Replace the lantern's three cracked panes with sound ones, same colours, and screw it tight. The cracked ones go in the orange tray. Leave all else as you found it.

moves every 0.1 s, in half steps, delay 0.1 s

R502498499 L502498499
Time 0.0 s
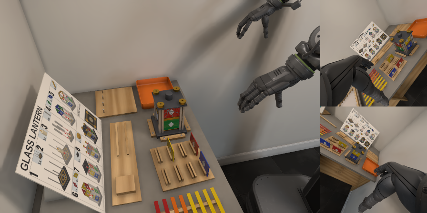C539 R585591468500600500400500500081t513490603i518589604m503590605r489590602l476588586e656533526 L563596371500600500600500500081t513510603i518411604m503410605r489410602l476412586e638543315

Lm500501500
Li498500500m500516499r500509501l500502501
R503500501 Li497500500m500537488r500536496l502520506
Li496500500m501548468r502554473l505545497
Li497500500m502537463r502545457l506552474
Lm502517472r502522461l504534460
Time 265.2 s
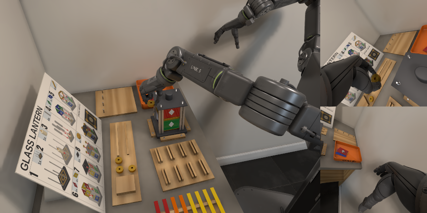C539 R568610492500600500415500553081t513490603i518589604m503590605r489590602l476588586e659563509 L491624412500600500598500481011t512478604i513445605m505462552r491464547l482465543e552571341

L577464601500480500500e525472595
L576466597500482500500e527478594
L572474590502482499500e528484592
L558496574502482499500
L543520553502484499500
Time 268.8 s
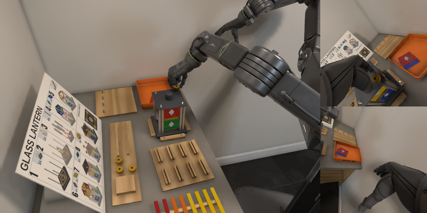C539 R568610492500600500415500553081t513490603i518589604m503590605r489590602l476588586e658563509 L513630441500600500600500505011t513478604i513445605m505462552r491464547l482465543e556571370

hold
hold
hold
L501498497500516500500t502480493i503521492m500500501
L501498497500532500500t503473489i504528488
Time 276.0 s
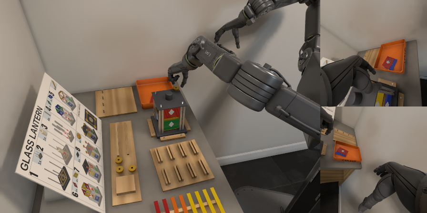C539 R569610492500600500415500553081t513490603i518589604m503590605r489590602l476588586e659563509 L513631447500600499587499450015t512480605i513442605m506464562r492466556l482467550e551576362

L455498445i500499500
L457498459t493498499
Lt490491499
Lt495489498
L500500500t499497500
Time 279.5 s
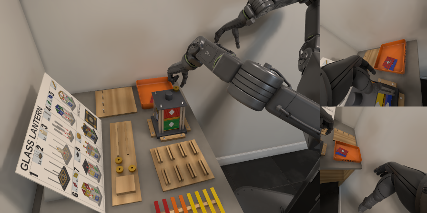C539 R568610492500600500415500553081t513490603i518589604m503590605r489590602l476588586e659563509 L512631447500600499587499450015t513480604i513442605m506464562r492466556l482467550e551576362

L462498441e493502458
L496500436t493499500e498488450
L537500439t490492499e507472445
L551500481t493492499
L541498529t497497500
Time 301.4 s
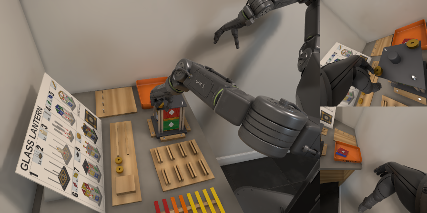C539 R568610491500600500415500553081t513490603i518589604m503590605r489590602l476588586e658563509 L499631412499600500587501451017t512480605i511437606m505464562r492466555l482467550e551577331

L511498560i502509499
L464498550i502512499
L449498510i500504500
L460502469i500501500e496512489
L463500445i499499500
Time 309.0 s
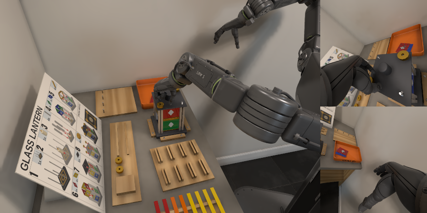C539 R568610492500600499415500553081t513490603i518589604m503590605r489590602l476588586e659564509 L500632422500600500587500450016t512481604i513440605m505464562r492466555l482467550e549577340

L462500443e500508466
L458498442e499510471
L478498452t493498500
L506500460t488499500i500497500
L528502489t489494499
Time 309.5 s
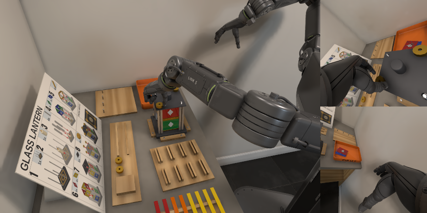C539 R569610492500600499415500553081t513490603i518589604m503590605r489590602l476588586e659563509 L493632415500600500587500450024t523489605i513441605m505464562r492466555l482467550e549579337

L536500520t495498499
L530498528t498500500
L519496519
hold
Lt501500500
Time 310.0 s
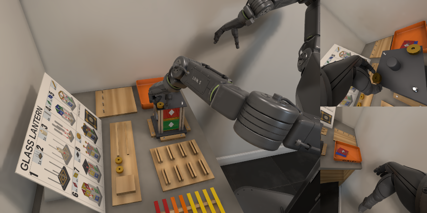C539 R568610492500600499415500553081t513490603i518589604m503590605r489590602l476588586e659564509 L498632416500600500587500450020t512484604i513438605m505464562r492466555l482467550e550577336

hold
L501496497
L502484499
L502468499t500502500i500498500
L501452496
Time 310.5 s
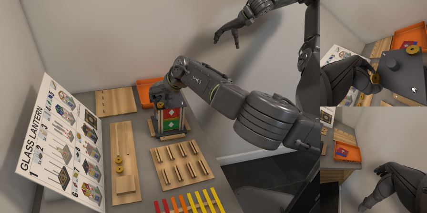C539 R568610492500600500415500553081t513490603i518589604m503590605r489590602l476588586e659564509 L498631416500600500587500450020t513483604i513438605m505464562r492466555l482467550e550577336

L494450489t500501500e508482499
L482470478
L470500468
L453534454
L441558441
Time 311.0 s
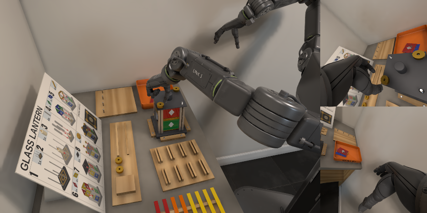C539 R568610492500600500415500553081t513490603i518589604m503590605r489590602l476588586e659563509 L495624414500600500587500450022t512485604i513436605m505464562r492466555l482467550e551575335

L434574433
L431580430
L430580428e486552483
L431580430
L431580430
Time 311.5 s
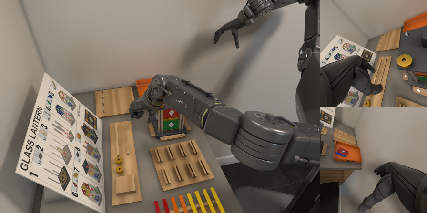C539 R568610492500600500415500553081t513490603i518589604m503590605r489590602l476588586e659564509 L481639401500600500587500450022t512485604i513436605m505464562r492466555l482467550e547586330

L431580430
L431578432
L435572435
L450558449
L465540465
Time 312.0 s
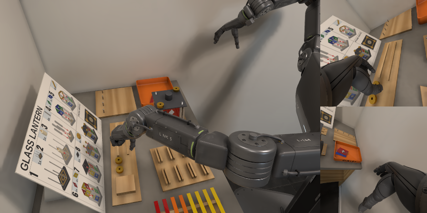C539 R568610491500600500415500553081t513490603i518589604m503590605r489590602l476588586e659564509 L466656386500600500587500450022t512485604i513436605m505464562r492466555l482467550e545600329

L483520480
L493506492
hold
hold
hold
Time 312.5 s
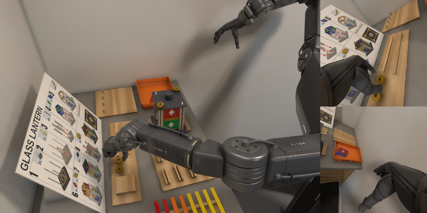C539 R568610492500600500415500553081t513490603i518589604m503590605r489590602l476588586e659564509 L461662381500600500587500450022t512485604i513436605m505464562r492466555l482467550e544605331

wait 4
L504498501
hold
hold
hold
L502510499
L503522501
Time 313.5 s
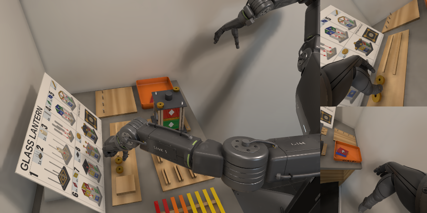C539 R568610492500600500415500553081t513490603i518589604m503590605r489590602l476588586e659564509 L461662382500600500587500450022t512485604i513436605m505464562r492466555l482467550e544605331

L503530501
L502528499
L502518499
L502508499
hold
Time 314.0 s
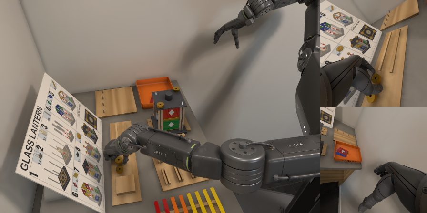C539 R568610492500600500415500553081t513490603i518589604m503590605r489590602l476588586e659564509 L461667382500600500587500450022t512485604i513436605m505464562r492466555l482467550e544608332

hold
Lt500497500i500502500
Lt500495500i500505500
Lt500495500
Lt500496500i500504500
Lt500496500i500505500
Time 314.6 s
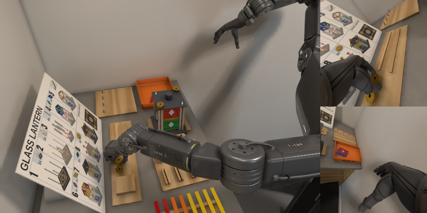C539 R568610492500600500415500553081t513490603i518589604m503590605r489590602l476588586e659564509 L461667382500600500587500450015t513480604i513441605m505464562r492466555l482467550e543608332

Lt500496500
Lt500496500i500505500
Lt500499500i500502500
Lt500494498i500507498m500500499r500500499l500500499
Lt501491497i501510497m501500497r500500498l500500498
hold
Lt501489498i502510498m500500497r500500498l501500498
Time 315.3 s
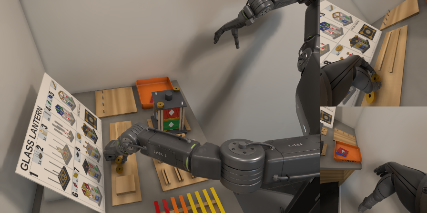C539 R568610492500600500415500553081t513490603i518589604m503590605r489590602l476588586e659564509 L461667382500600500587500450011t513477604i513444605m505464560r492466554l482467549e543608332

Lm500500497r500500498l501500498
Li501510497r500500498
Lt501489497i501511497m500500497r500500498l500500498
Lr500500498l500500498
L502496499t501488497i501511497m500500497r500500498
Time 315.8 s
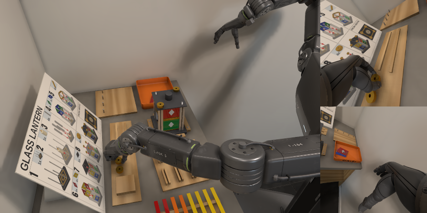C539 R568610492500600500415500553081t513490603i518589604m503590605r489590602l476588586e659564509 L461667382500600500587500450010t513477604i513445605m505464556r492466551l482467546e543608332

L502482499r500500498l500500498
L503464501i501512497m500499498r500499498e503478501
L507432502500494500500i502512496l500499499e503456497
L512404504500488500500e506440494
L523386512500482500500t501487496i502513496r500499499l500499499e510430491
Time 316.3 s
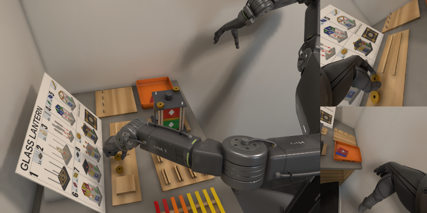C539 R568610491500600500415500553081t513490603i518589604m503590605r489590602l476588586e659564509 L461660382500600500588500452010t513477604i513445605m505463553r492465548l482466544e544605332

L537382522500478500500l500499499e513422494
L555392534500476500500t501486496e519416494
L570404547500476500500r499499499
L584422557500476500500
L594434562499478498500
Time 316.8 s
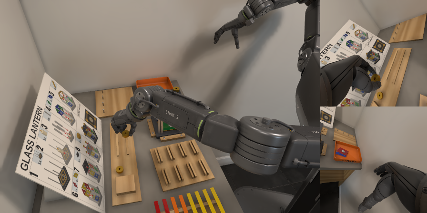C539 R568610491500600500415500553081t513490603i518589604m503590605r489590602l476588586e659564509 L471637389499600500594501467010t513477604i513445605m505463553r492464547l482465543e547587329

L600444566501480497500
L602450568501480497500
L603452570499480498500e522442535
L603452570499480498500e523440545
L601450570500480500500
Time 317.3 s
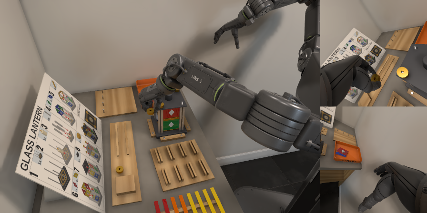C539 R568610491500600500415500553081t513490603i518589604m503590605r489590602l476588586e659563509 L491626403500600500598500482010t513477604i513445605m505463553r491464547l482465543e552574332

L600452568500480500500
L597458565499480498500e528450560
L591468561499480498500e536444566
L572492548499482498500e533456561
L555516534499484498500
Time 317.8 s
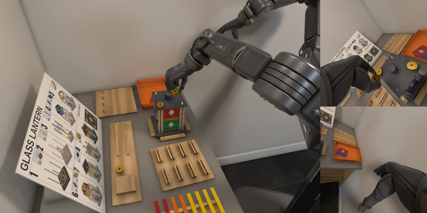C539 R568610492500600500415500553081t513490603i518589604m503590605r489590602l476588586e658563509 L512617418500600500600500497010t513477604i513445605m505463553r491464547l482465543e558562344

L532534519502486499500
L515538508502490499500
L506528500502494499500
hold
L504502499
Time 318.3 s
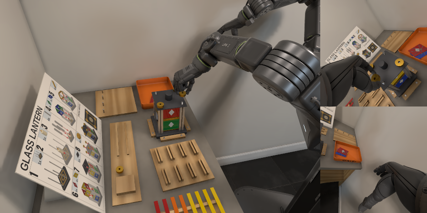C539 R568610492500600500415500553081t513490603i518589604m503590605r489590602l476588586e658563509 L517623422500600500600500506010t513477604i513445605m505463553r491464547l482465543e560560351

hold
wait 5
L501498496
hold
hold
hold
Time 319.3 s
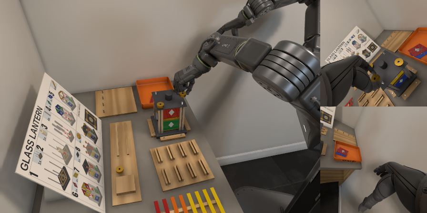C539 R568610492500600500415500553081t513490603i518589604m503590605r489590602l476588586e658563509 L517623422500600501600500506010t513477604i513445605m505463553r491464547l482465543e560560351

L503510495
L503520495
L503528495
L501528497
L501518497
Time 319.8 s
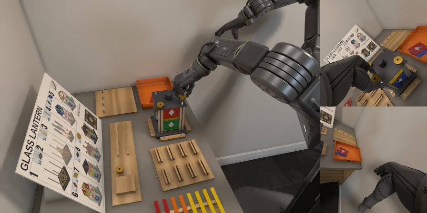C539 R568610492500600500415500553081t513490603i518589604m503590605r489590602l476588586e658563509 L517627421500600501600500506010t513477604i513445605m505463553r491464547l482465543e559561351

L501508497
hold
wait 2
L501500497
L501502497
L501504497
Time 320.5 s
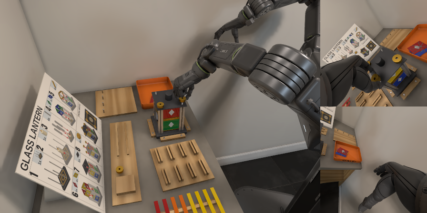C539 R568610492500600500415500553081t513490603i518589604m503590605r489590602l476588586e658563509 L517629421500600501600500506010t513477604i513445605m505463553r491464547l482465543e558562351

L501506497
L501510497
L501510497
L503508497
hold
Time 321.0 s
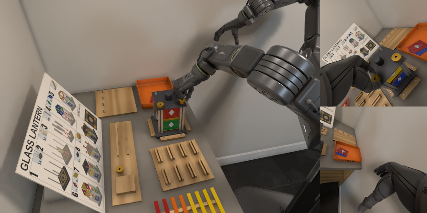C539 R568610492500600500415500553081t513490603i518589604m503590605r489590602l476588586e658563509 L517631421500600501600500506010t513477604i513445605m505463553r491464547l482465543e558562352

hold
hold
L501498497500516500500t501483495i502515495e502498493
L501498497498532501500t503475490i504524490
L501498497500544500500t503472488i504527488
L501498497500548500500t502471488i505528488
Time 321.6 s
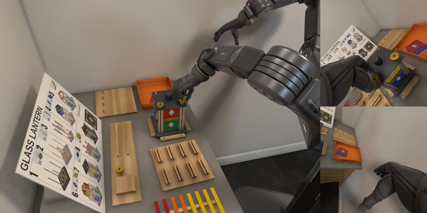C539 R568610492500600499415500553081t513490603i518589604m503590605r489590602l476588586e658563509 L517631422500600500600500498010t513476604i512445605m505463553r491464547l482465543e558562350

L501498497500548500500
L501498497500548500500i504527488
L503498497500548500500
L503498497500546500500e492516463
L501498496502534499500
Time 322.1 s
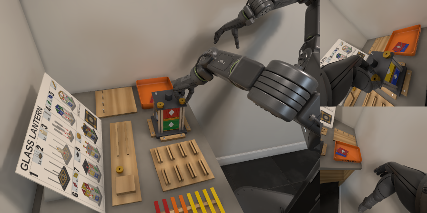C539 R568610492500600499415500553081t513490603i518589604m503590605r489590602l476588586e658564509 L517631422500600500593500463009t513476604i513446605m505463553r491464547l482465543e556565342

L501498496t502477491i504520492
Lt500492498i501507498
Lt499500500i499500500
Lt500501500i499499500
Lt500501500i499499500
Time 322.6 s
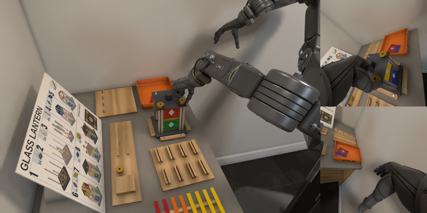C539 R568610492500600500415500553081t513490603i518589604m503590605r489590602l476588586e658564509 L517631421500600500587500450011t513477605i513445605m505463553r491464547l482465543e555567338

Lt501501500i500498500
Lt500503500i499496500
hold
Li500499500
Lm500501504r500500501l500501501
Lm500501506r500502505l500502505
